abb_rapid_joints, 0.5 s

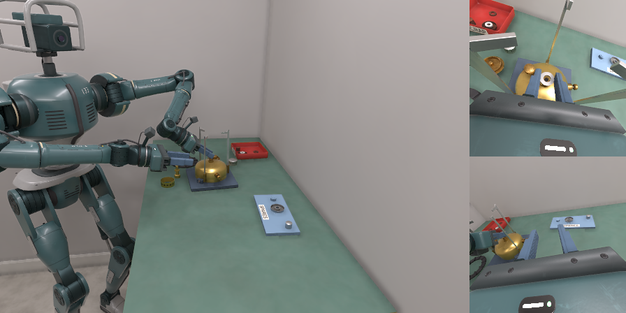R joints 89 25 -102 98 -4 -19 -85, 561 97 203, 58 79 -21, 81 -59 0, 40. L joints 108 53 -130 125 -143 94 127, 472 347 118, 57 59 -57, 72 -69 0, 26. Torso joints 409. Base. Camera 1149 -593 590, -47 79 -38, 85 52 4
T_ROB_R: MoveAbsJ [88.6,24.9,-102.4,98.1,-3.6,-19.5,-85.3], vmax, fine, tool0;
T_ROB_R: g_MoveTo 39.8;
T_ROB_L: MoveAbsJ [108.4,52.9,-130.1,125.2,-142.9,93.5,126.8], vmax, fine, tool0;
T_ROB_L: g_MoveTo 26.4;
Set_torso [409.0];
Set_base [0.0,0.0,0.0];

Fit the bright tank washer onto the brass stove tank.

T_ROB_L: MoveAbsJ [106.7,52.2,-130.4,124.4,-144.1,93.2,127.9], vmax, fine, tool0;
T_ROB_L: g_MoveTo 0.1;
Set_base [0.1,-0.1,0.0];
